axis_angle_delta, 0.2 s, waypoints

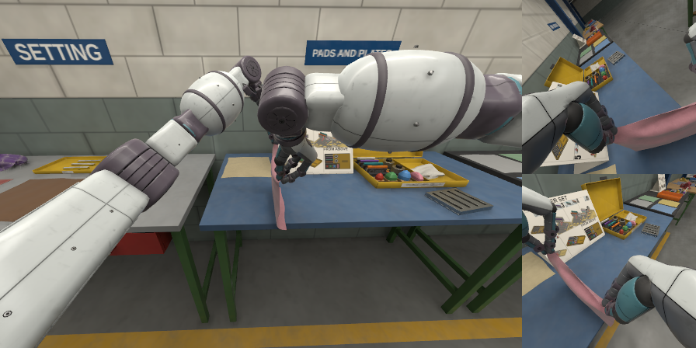R 707 -62 1054, 32 33 -89, 38 -90 -20, 0, tips 17 51 152, 28 60 154, 5 63 156. L 923 -63 1088, 4 1 -100, -11 99 0, 0, tips 18 -46 152, 30 -54 152, 7 -59 154. Base. Camera 257 0 1301, 88 0 -48, 0 -100 0

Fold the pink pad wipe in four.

right position: -0.1 1.8 -1.7; rotation: 0.42 0.73 0.53 0.2; thumb: 0.7 2.4 -1.0; index: 0.1 -1.7 -0.8; middle: 0.1 -1.1 -0.6
left position: 0.1 1.8 -1.8; rotation: -0.68 0.16 -0.72 0.1; thumb: 0.7 -2.3 -0.9; index: -0.1 1.1 -0.5; middle: 0.0 0.7 -0.4
base: 0.0 0.0 0.0
